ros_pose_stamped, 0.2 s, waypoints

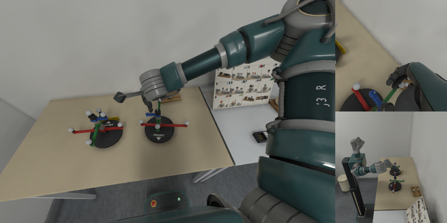R 481 25 229, 1 -1 -100, 97 23 0, 37, tips 15 21 124, 24 73 125, 7 73 125, -9 40 65, -21 39 59. Base. Head -8 52. Camera 128 -12 630, 61 -8 -79, -14 -99 0
pose: {position: {x: 0.4811, y: 0.0253, z: 0.2286}, orientation: {x: 0.621, y: 0.784, z: -0.001, w: 0.004}}
gripper: {position: 0.0374}
thumb: {thumb_x: 0.0151, thumb_y: 0.0206, thumb_z: 0.1243}
index: {index_x: 0.0239, index_y: 0.0729, index_z: 0.1252}
middle: {middle_x: 0.0066, middle_y: 0.0732, middle_z: 0.1250}
ring: {ring_x: -0.0095, ring_y: 0.0401, ring_z: 0.0655}
little: {little_x: -0.0212, little_y: 0.0388, little_z: 0.0594}
base: {forward: 0.0000, left: 0.0000, turn_left: 0.000}
head: {pan: -0.139, tilt: 0.907}

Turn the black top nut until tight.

pose: {position: {x: 0.4796, y: 0.0055, z: 0.2416}, orientation: {x: 0.494, y: 0.869, z: 0.001, w: 0.003}}
gripper: {position: 0.0379}
thumb: {thumb_x: 0.0152, thumb_y: 0.0206, thumb_z: 0.1244}
index: {index_x: 0.0238, index_y: 0.0728, index_z: 0.1252}
middle: {middle_x: 0.0066, middle_y: 0.0730, middle_z: 0.1249}
ring: {ring_x: -0.0096, ring_y: 0.0396, ring_z: 0.0648}
little: {little_x: -0.0212, little_y: 0.0394, little_z: 0.0586}
base: {forward: -0.0001, left: 0.0000, turn_left: 0.000}
head: {pan: -0.138, tilt: 0.907}
